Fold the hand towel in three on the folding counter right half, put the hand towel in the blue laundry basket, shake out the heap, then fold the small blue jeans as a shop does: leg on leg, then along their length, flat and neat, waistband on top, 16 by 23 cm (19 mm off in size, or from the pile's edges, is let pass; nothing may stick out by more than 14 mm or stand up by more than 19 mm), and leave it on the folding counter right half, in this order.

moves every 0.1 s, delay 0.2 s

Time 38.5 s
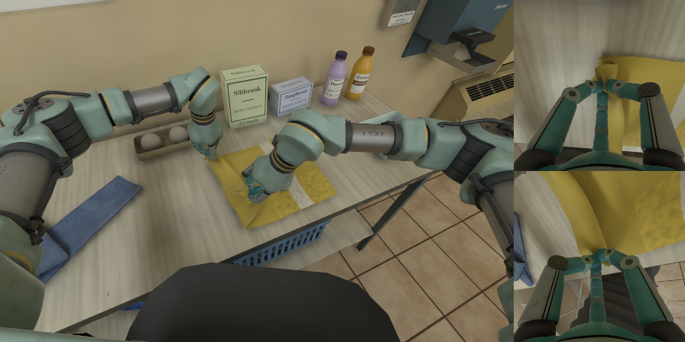C550 R498623334462592511573537443000t500493640i509496645m493497646e589566313 L462629375490599511555496583007t500519643i504503645m489500646e413563324 E505550

L517493510505509508500
L518494510505509509500
L519495510505510510500
L518495510505510510500
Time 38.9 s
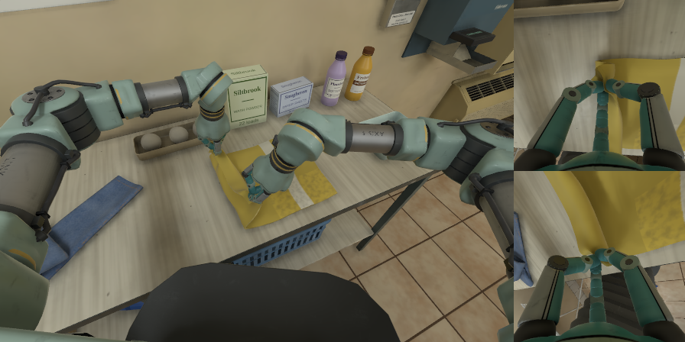C550 R498623334462592511573537443000t500493640i509496645m493497646e589566313 L466625379485597517563496577007t500519643i504502645m489500646e419560327 E505550

L518494511505510510500
L517495510505509509500i465516466
L512496507504507506500
L507497503
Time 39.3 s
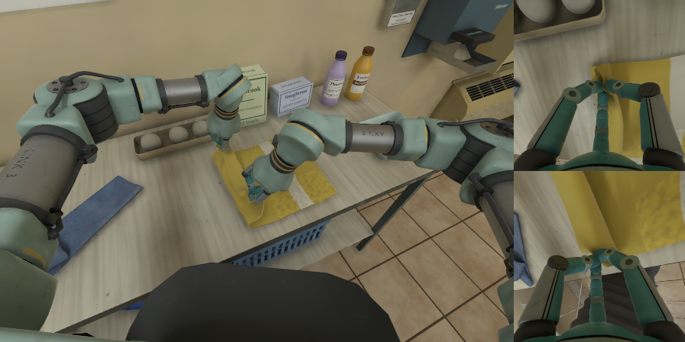C550 R498623334462592511573537443000t500493640i509496645m493497646e588566313 L472624383477594524571500570006t500519643i503502646m489501646e428557329 E505550

Lt500479488
hold
hold
hold
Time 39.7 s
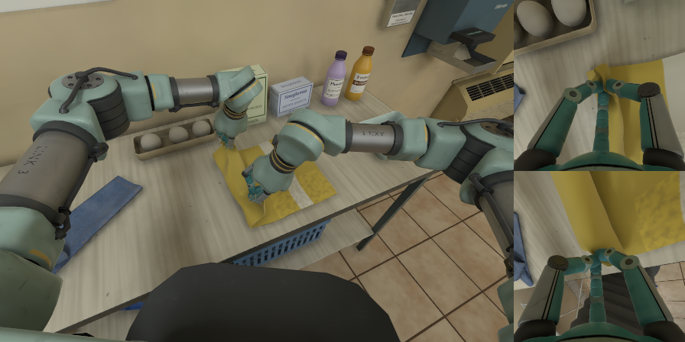C550 R498623334462592511573537443000t500493640i509496645m493497646e588566313 L475623385473592528575502566007t500519643i503503646m489501646e432556330 E505550

R501499499498506501500 L501499499502494498500
R501500499496512501500 L501500499504488496500e505500501
R502500499494517502500 L502500499505482495500
R502500499493519502500 L502500500506481494500
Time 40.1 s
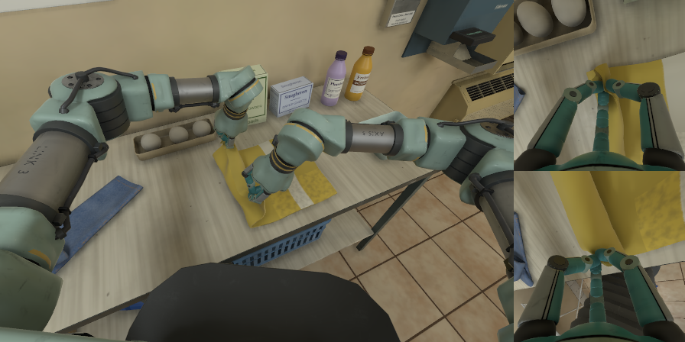C550 R498623334462592511573537442000t500493640i509496645m493497646e589566313 L475623385473592529575501566007t500519643i503503646m489501646e432556330 E505550

R502501499492519502500 L502499500506480494500
R502501499492519501500 L501500500506480494500e506502501
R501501500493519501500 L501500500506480494500
R501501500493520501500 L501500500506480494500
